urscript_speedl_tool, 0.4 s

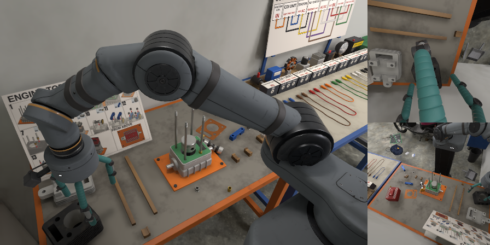R -235 571 353, 2 100 0, 98 -2 -18, 124. Base. Camera 684, 1 65 76, 100 -2 0

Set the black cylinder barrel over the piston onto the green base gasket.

speedl(in_tool([-0.046, -0.062, 0.056, 0.01, -0.01, 0.04]), a=5)
rq_move(9)
set_base([0.000, 0.000, 0.000])
